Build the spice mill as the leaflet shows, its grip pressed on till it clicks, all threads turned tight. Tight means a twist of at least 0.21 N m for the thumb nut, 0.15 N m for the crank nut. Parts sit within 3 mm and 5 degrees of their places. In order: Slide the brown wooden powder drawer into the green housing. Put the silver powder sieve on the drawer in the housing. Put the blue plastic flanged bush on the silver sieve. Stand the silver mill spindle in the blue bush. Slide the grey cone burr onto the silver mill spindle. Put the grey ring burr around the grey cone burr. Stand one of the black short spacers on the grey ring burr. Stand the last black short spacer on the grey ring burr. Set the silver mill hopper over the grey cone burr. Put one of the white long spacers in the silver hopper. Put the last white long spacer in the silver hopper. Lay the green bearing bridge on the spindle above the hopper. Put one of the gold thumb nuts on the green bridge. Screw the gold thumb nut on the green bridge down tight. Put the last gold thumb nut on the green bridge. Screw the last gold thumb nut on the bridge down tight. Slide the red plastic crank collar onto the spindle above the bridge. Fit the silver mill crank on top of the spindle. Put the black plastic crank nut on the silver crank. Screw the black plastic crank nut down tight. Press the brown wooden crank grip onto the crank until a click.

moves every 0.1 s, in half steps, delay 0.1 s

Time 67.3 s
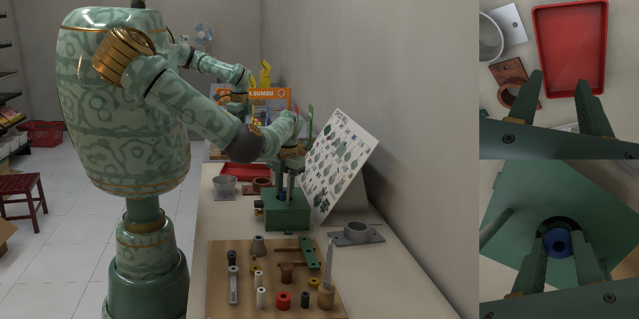C520 R536636537500600500573500432027e504573472 L502613620501600501546499589035e450546668

R500506500
R500506500
hold
hold
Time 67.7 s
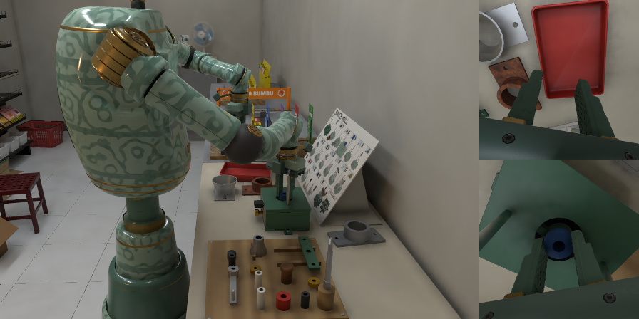C520 R536637537500600500573500432027e504573472 L502613620501600501546499589035e450546668

R500502500500500500511
hold
hold
R498498500
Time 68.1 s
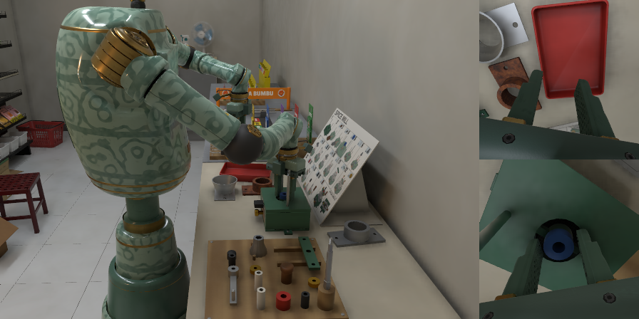C520 R536637537500600500573500432038e504573472 L502613620501600501546499589035e450546668

R498494500
R498470498
R490444498500502500500
R462432492500510500500
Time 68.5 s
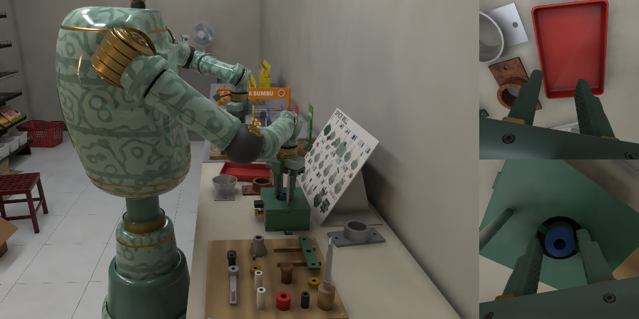C520 R536635537500600500573500432038e504572472 L502613620501600501546499589035e450546668

R439432479500520502500
R454446444500524502500
R484462411498524502500
R509476394498524502500
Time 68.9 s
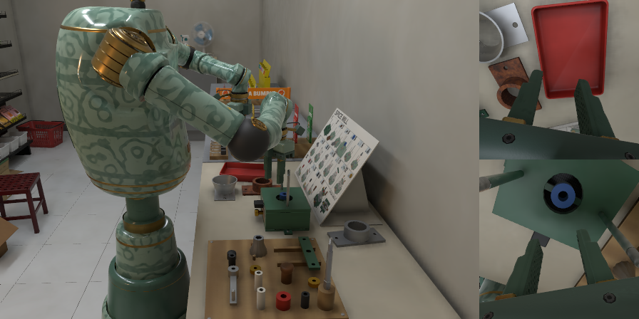C520 R527620529501600501563500422038e506566456 L502613620501600501546499589035e450546668

R521484389500524502500e476484407
R525486389500522502500e470486411
R525486391500520500500
R525488391498520500500
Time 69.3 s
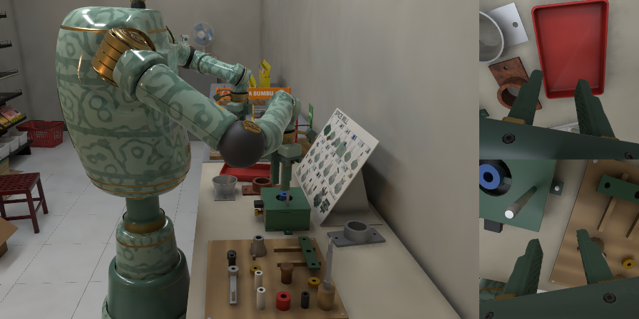C520 R532616505500600501548501413038e500562436 L502613620501600501546499589035e450546668

R527488391498522502500
R527488391500522502500
R527486391500522500500
R527486391498520500500
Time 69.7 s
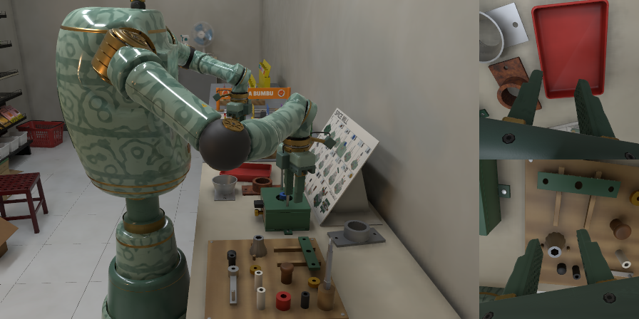C520 R537614484500600501536501407038e494558425 L502613620501600501546499589035e450546668

R527486391498520500500
R527488393500522500500
R527488393500522500500
R525488393498520500500
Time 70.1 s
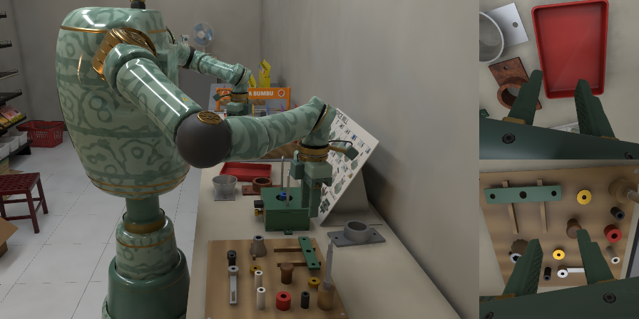C520 R544611457500600501518501402038e485551413 L502613620501600501546499589035e450546668

R524488399498518500500
R519490419500516500500
R514492443500512498500
R507494468
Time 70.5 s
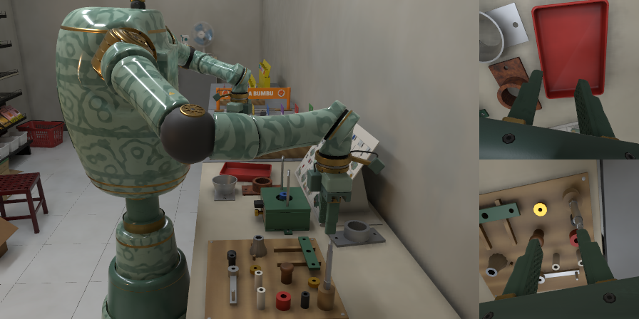C520 R548609439499600501506501400038e482549410 L502613620501600501546499589035e450546668

hold
hold
hold
hold
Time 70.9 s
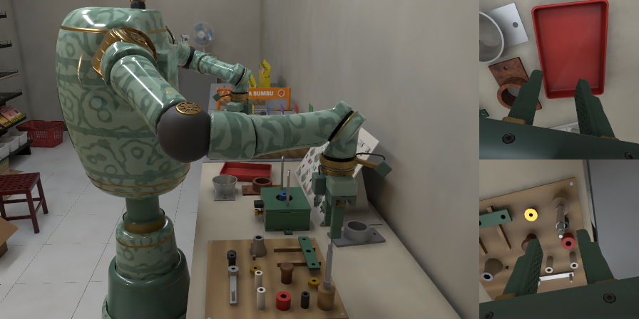C520 R549608435500600501504501400038e481548409 L502613620501600501546499589035e450546668

R500522498500500500494
R498542498
R498550498
R500548500
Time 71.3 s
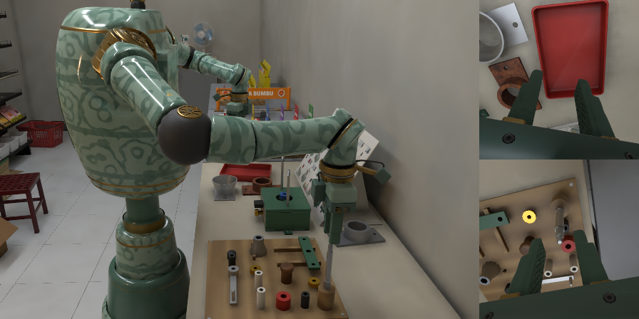C520 R549614435500600501504501400032e481551410 L502613620501600501546499589035e450546668

R500548500
R500548500
R500546500
R498540500
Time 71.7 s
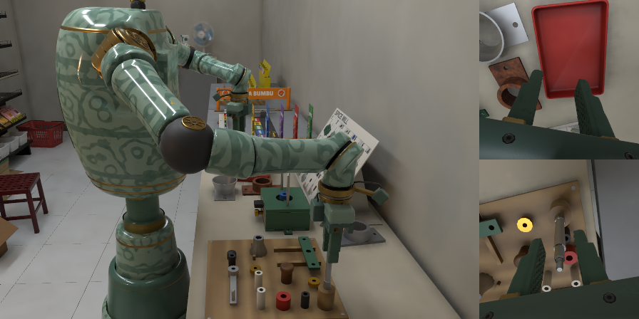C520 R549625435500600501504501400032e481556413 L502613620501600501546499589035e450546668

R498524500
hold
hold
hold
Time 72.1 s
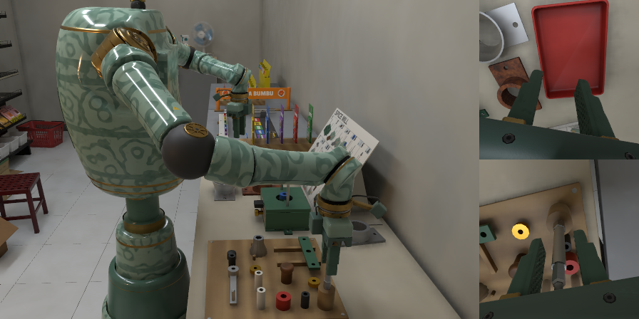C520 R549629435500600500504500400032e481557413 L502613620501600501546499589035e450546668

hold
R500500500500500500468
hold
hold
hold
